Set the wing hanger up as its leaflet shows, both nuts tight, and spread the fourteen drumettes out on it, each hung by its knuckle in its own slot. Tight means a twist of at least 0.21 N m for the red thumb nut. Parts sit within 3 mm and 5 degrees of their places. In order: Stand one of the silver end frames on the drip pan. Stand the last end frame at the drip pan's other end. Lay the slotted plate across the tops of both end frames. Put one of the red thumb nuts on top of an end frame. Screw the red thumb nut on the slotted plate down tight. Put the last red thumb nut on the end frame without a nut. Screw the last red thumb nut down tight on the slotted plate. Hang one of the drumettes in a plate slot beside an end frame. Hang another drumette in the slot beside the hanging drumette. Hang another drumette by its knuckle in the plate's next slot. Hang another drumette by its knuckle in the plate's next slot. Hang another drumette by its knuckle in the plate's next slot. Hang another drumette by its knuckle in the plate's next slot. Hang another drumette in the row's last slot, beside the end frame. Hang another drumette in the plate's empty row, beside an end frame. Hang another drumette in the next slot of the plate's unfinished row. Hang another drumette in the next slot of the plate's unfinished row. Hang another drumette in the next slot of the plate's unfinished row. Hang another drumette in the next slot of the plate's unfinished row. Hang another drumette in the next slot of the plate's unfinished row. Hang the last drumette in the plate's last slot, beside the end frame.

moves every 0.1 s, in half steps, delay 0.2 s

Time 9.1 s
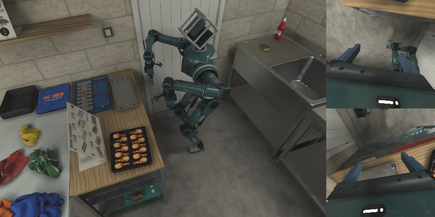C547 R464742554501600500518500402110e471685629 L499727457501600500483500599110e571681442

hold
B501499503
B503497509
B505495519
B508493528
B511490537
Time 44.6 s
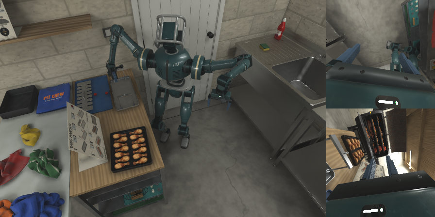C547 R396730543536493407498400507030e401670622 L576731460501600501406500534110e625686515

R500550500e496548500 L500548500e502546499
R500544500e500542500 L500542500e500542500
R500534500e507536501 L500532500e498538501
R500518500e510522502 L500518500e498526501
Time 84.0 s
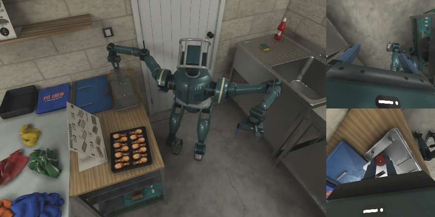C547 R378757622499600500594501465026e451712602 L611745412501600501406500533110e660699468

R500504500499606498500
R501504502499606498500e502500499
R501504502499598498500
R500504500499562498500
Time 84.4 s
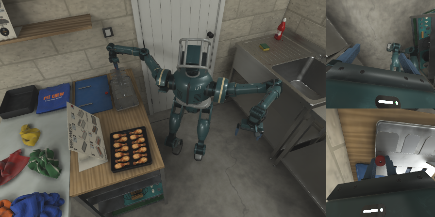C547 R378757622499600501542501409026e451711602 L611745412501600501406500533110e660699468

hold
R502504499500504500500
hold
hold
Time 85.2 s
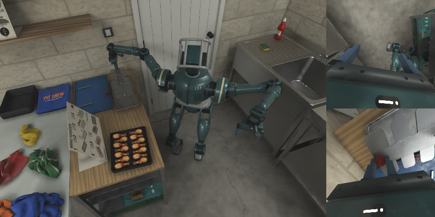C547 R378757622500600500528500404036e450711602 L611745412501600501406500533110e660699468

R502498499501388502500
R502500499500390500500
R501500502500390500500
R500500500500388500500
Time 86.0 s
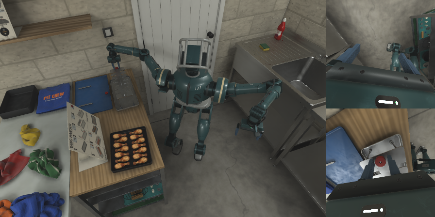C547 R378757622500600500593500536037e451713603 L611745412501600501406500533110e660699468

R500500500500390500500
R500500500500388500500e500508500
R500500500500388500500
R500500500501390502500
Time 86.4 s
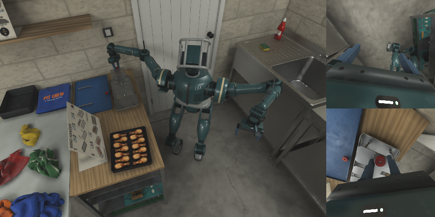C547 R378757622500600500538500592037e450714603 L611745412501600501406500533110e660699468

R500500500501390502500
R500500500500390500500
R500500500500388500500e496508500
R500500500501388502500
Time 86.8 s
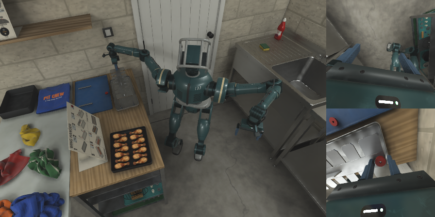C547 R378757622499600500458500591037e450714603 L611745412501600501406500533110e660699468

R500502500501390502500
R500500500500390500500
R500500500500388500500
R500500500500388500500
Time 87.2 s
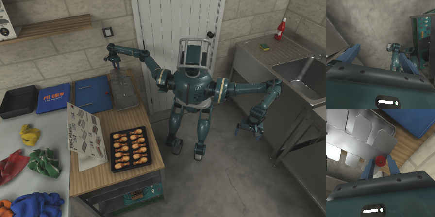C547 R378757622499600500405499531037e450715603 L611745412501600501406500533110e660699468

R500500500500390500500e497506499
R500500500501390502500
R500500500501390502500
R500500500500396500500
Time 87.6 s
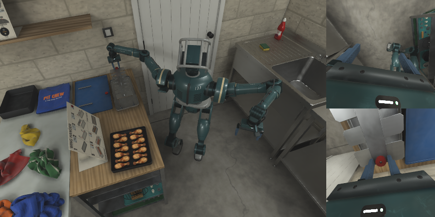C547 R378757622499600500413500451037e450716603 L611745412501600501406500533110e660699468

R500500500500434500500
hold
hold
R500500500500500500500
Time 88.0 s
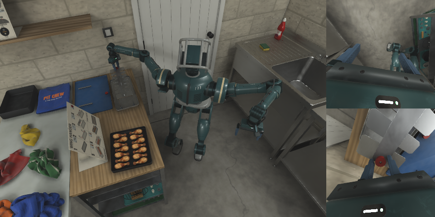C547 R378757622499600500455500411037e450716603 L611745412501600501406500533110e660699468

hold
hold
R500500500500546500478e498502501
R500500500500592500500
R500500500499610498500
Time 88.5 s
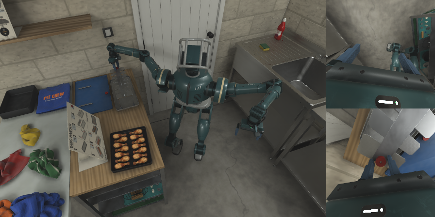C547 R378757622499600500452500412037e450716603 L611745412501600501406500533110e660699468

R500500500499610498500e497502499
R500500500500610500500
R500500500500612500500
R500500500499612498500
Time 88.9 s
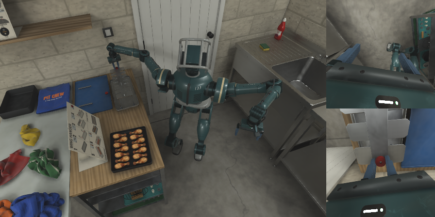C547 R378757622499600500404499473026e450716603 L611745412501600501406500533110e660699468

R500500500499612498500
R500500500499610498500e499502498
R500500500499610498500
R500500500499610498500
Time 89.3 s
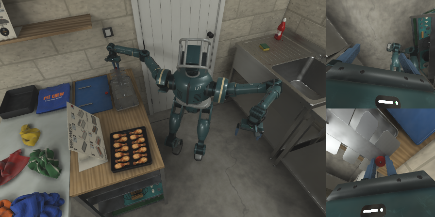C547 R378757622499600500415499553026e450715603 L611745412501600501406500533110e660699468

R502500499500612500500
R502500499500612500500e501502502
R500500500497610499500
R500500500497610499500
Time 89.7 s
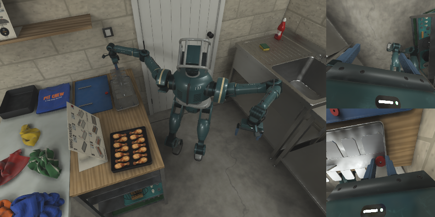C547 R378757622499600501481499598026e451714603 L611745412501600501406500533110e660699468

R500500500498612501500
R500500500500612500500
R500500500500610500500
R500500500500610500500e503502501
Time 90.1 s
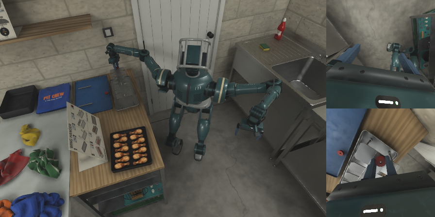C547 R378757622500600501559500581026e450713602 L611745412501600501406500533110e660699468

R500500500498612501500
R500500500498612501500
R500500500500610500500
R500500500500610500500
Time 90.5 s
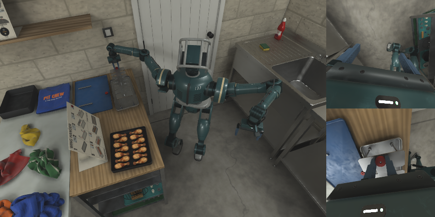C547 R378757622499600500599501512026e451713603 L611745412501600501406500533110e660699468

R500500500499612498500e499500498
R500500500499612498500
R500500500500610500500
R500500500500610500500
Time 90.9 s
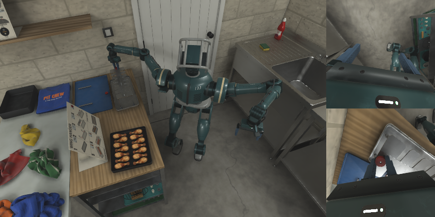C547 R378757622499600500576501435026e451712602 L611745412501600501406500533110e660699468

R500500500499604498500
R500500500499566498500
R500500500500524500500
hold
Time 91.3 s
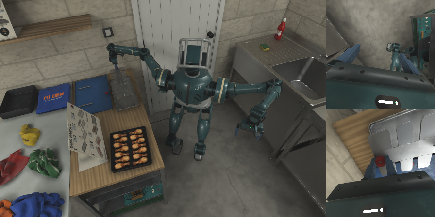C547 R378757622500600500511501401026e451710602 L611745412501600501406500533110e660699468

hold
hold
R500500500500454500514e499510503
R500500500500408500511
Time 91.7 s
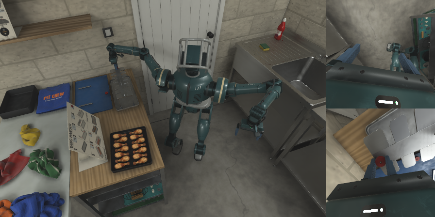C547 R378757622500600501507501400026e451710602 L611745412501600501406500533110e660699468

R500500500498390501500
R500498500500390500500
R499498498501390502500
R500500500501390502500e497510504
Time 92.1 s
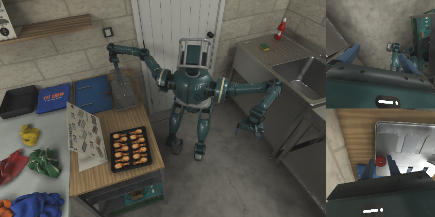C547 R378757622500600500572500430037e451712602 L611745412501600501406500533110e660699468

R500500500500388500500
R500500500500388500500
R500500500501390502500
R501500502501390502500
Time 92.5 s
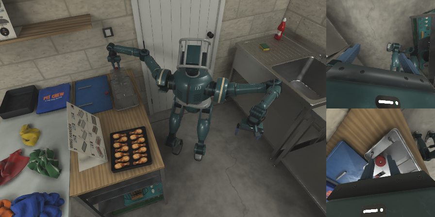C547 R378757622500600500600500506037e450713602 L611745412501600501406500533110e660699468

R500500500500390500500
R500500500500390500500e498510501
R500500500501390502500
R500500500501388502500
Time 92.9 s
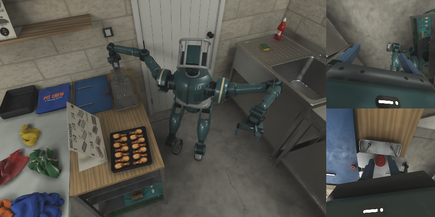C547 R378757622500600500564500577037e450714603 L611745412501600501406500533110e660699468

R500500500500388500500
R500500500500390500500
R500500500501390502500
R500500500501390502500e501508502
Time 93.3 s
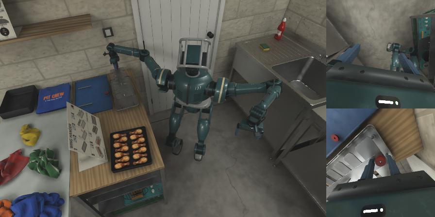C547 R378757622500600500487500599037e450714603 L611745412501600501406500533110e660699468

R500500500500390500500
R500502500500388500500
R500500500500388500500
R500500500501390502500
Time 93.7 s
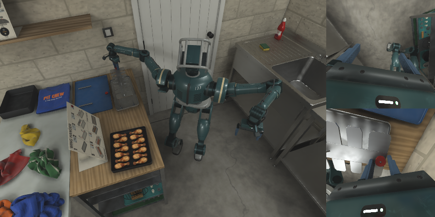C547 R378757622500600500419500558037e450715603 L611745412501600501406500533110e660699468

R500500500501390502500e501504502
R501500502500390500500
R500500500500390500500
R500500500500388500500
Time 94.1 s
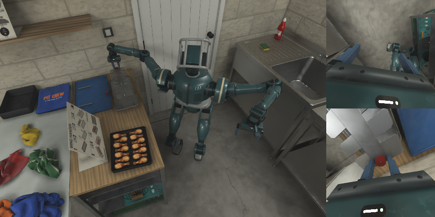C547 R378757622499600500402499481037e450715603 L611745412501600501406500533110e660699468

R500500500500388500500e497504499
R500500500500396500500
R500500500501436502500
R500500500500476500500
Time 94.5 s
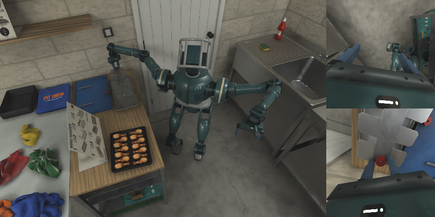C547 R378757622500600500446500416037e450716603 L611745412501600501406500533110e660699468

R500500500500496500500
hold
hold
hold
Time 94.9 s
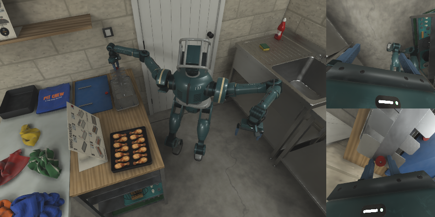C547 R378757622499600500455500410037e450716603 L611745412501600501406500533110e660699468

R500500500500546500478
R500500500500592500500e501504502
R500500500499610498500
R500500500499610498500
R500500500500610500500
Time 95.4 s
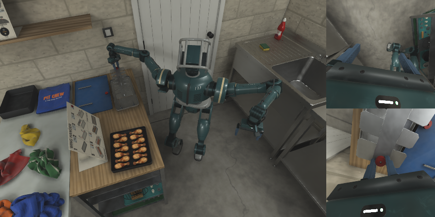C547 R378757622499600500422500437026e450716603 L611745412501600501406500533110e660699468

R500500500500612500500
R500500500499612498500e497502499
R500500500499612498500
R500500500499610498500
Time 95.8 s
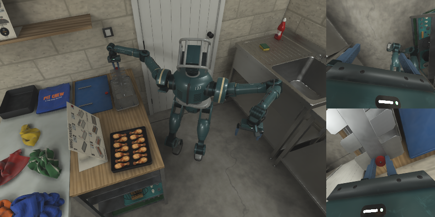C547 R378757622499600500401499515026e450715603 L611745412501600501406500533110e660699468

R500500500499610498500
R500500500500610500500
R501500497500610500500e501502502
R500500500500612500500
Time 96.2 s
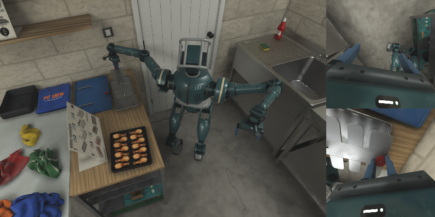C547 R378757622499600500443499582026e450714603 L611745412501600501406500533110e660699468

R500500500497612499500
R500500500497612499500
R499500498500610500500
R500500500500610500500e503502501
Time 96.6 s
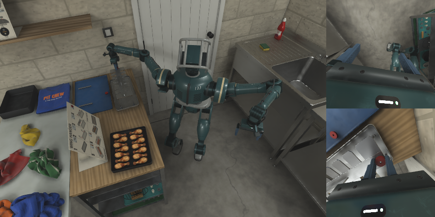C547 R378757622500600500522500598026e450714603 L611745412501600501406500533110e660699468

R500500500498612501500
R500500500498612501500
R500500500500610500500
R500500500500610500500
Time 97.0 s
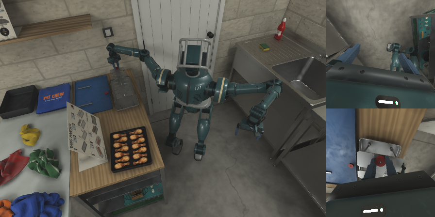C547 R378757622500600500591500541026e450714603 L611745412501600501406500533110e660699468

R500500500500610500500e498500501
R500500500500612500500
R500500500500612500500
R500500500499612498500
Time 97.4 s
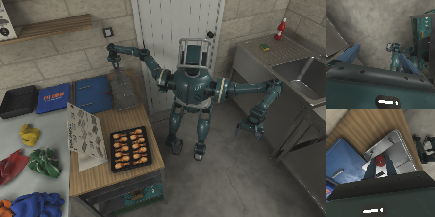C547 R378757622499600500592501462026e451713603 L611745412501600501406500533110e660699468

R500500500499610498500
R500500500500610500500e500498500
R500500500500604500500
R500500500498566501500
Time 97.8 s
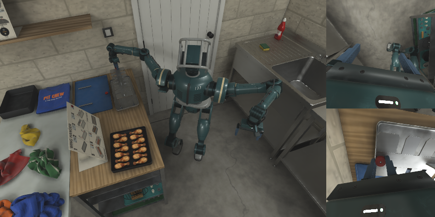C547 R378757622499600501544501410026e451711602 L611745412501600501406500533110e660699468

hold
R500500500500504500500
hold
hold
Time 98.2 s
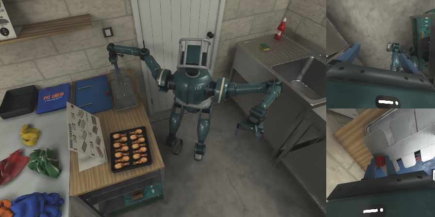C547 R378757622499600501507501400026e451711602 L611745412501600501406500533110e660699468

R500500500500454500514
R500500500500408500511
R500498500500390500500
R500498500500390500500e498510501
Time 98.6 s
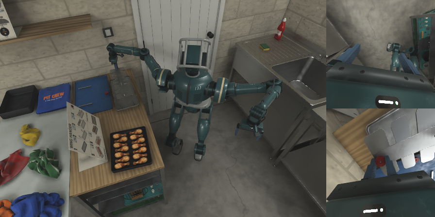C547 R378757622499600501528501404030e451711602 L611745412501600501406500533110e660699468

R500500500500388500500
R500502500500388500500
R500500500500390500500
R500500500500390500500
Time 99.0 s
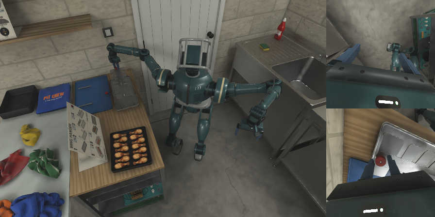C547 R378757622499600500590501456037e451713602 L611745412501600501406500533110e660699468

R500500500501388502500e502510504
R500500500501388502500
R500500500500390500500
R500500500500390500500
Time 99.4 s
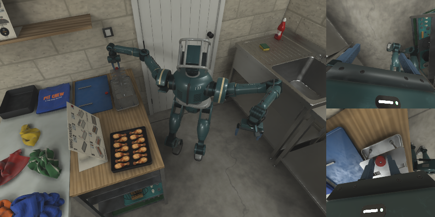C547 R378757622499600500593501536037e451714603 L611745412501600501406500533110e660699468

R500500500501388502500
R501500502501388502500
R500500500500390500500e500510500
R500500500500390500500
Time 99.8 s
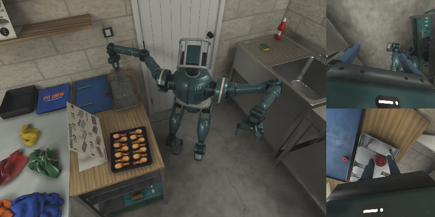C547 R378757622499600500537500593037e451714603 L611745412501600501406500533110e660699468

R500500500500390500500
R501500502501388502500
R500500500501388502500
R500500500500390500500
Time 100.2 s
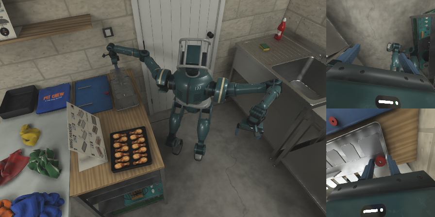C547 R378757622500600500458500591037e450715603 L611745412501600501406500533110e660699468

R500500500500390500500e496506500
R499500498500388500500
R500500500500388500500
R500500500500390500500
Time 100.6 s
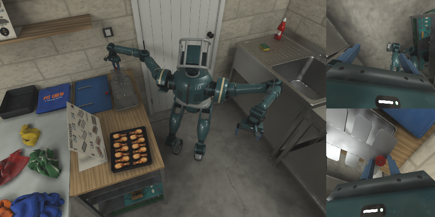C547 R378757622499600500405499531037e450716603 L611745412501600501406500533110e660699468

R500500500501390502500
R500500500501388502500e501506502
R501500502500388500500
R500500500500396500500
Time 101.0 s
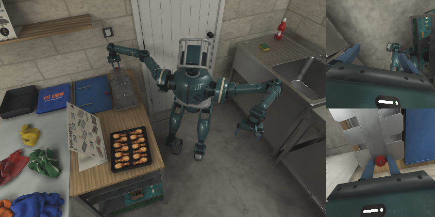C547 R378757622499600500413499451037e450716603 L611745412501600501406500533110e660699468

R500500500500436500500
R500500500500476500500
hold
hold
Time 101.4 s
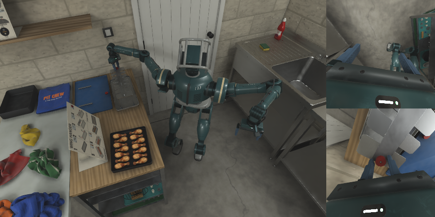C547 R378757622499600500456500410037e450716603 L611745412501600501406500533110e660699468

hold
R500500500500546500478
R500500500500592500500e501504502
R500500500500610500500
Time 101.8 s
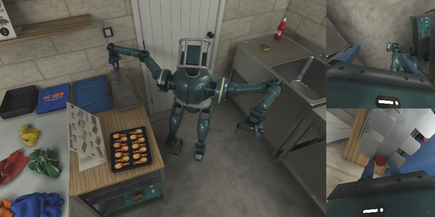C547 R378757622499600500445500416033e450716603 L611745412501600501406500533110e660699468

R500500500500612500500
R500500500499612498500
R500500500499612498500
R500500500500612500500e498502501
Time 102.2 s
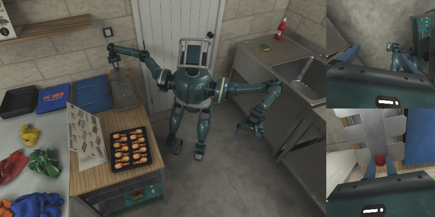C547 R378757622499600500401499483027e450716603 L611745412501600501406500533110e660699468

R502500499500610500500
R500500500499610498500
R500500500499612498500
R500500500497612499500
